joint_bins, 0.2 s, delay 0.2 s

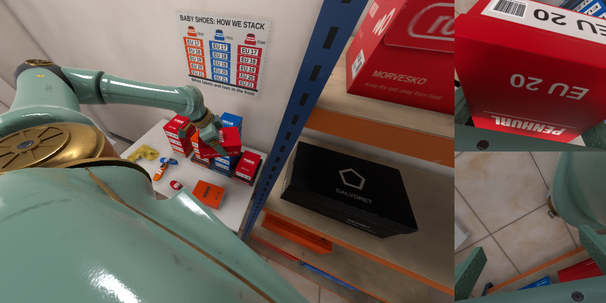R joints -11 19 -45 36 22 -15 35, 26 -310 561, 0 0 -100, 1 100 0, 110. L joints 88 87 -104 128 94 -57 16, 371 323 1082, 34 -31 -89, 67 74 0, 98. Torso joints 473. Base. Head 41 50. Camera 86 50 1506, 48 42 -77, 65 -76 0

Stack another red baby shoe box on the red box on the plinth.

127 128 129 130 127 127 129 255 141 97 116 109 111 115 203 219 128 128 128 128 128 128
